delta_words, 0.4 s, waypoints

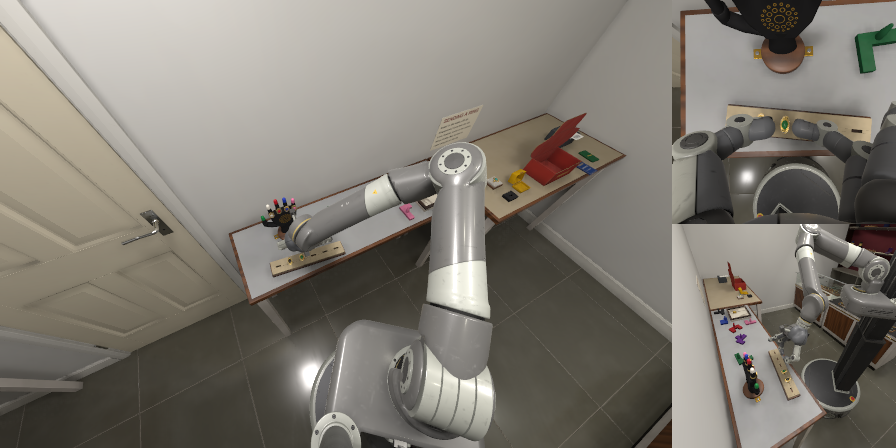R -148 799 485, -24 87 43, 92 7 38, 18, tips 0 -22 158, 30 122 159, 0 19 160, -30 120 161. Camera 952, 0 82 58, 100 0 0

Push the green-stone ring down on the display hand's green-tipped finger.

R right 3 down 80 near 16 tipnear 19 cw 1 tipright 8 open 1t500500500i500502498m500500500r500504496
